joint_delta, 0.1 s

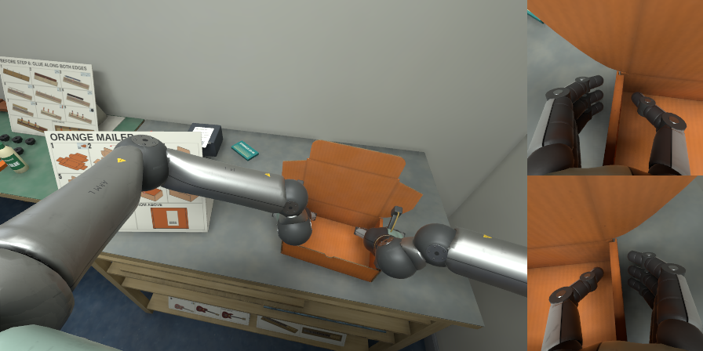R joints 66 47 -100 113 -40 -63 -133, 571 -203 38, 68 -9 -73, -13 -99 0, 35, tips 0 -26 145, 23 27 146, 0 27 146, -23 26 146. L joints 73 16 -105 95 -61 -63 -113, 604 38 41, 72 6 -69, -1 -99 -10, 41, tips 0 34 145, 23 -26 146, 0 -25 146, -23 -25 147. Torso joints 811. Base. Camera 133 18 687, 66 16 -73, 24 -97 0

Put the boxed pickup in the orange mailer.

R499500503501494500503504t500498500i500501500m500501500r500501500 L500502502504498500502504t500501500i500497500m500497500r500498500 B500500500
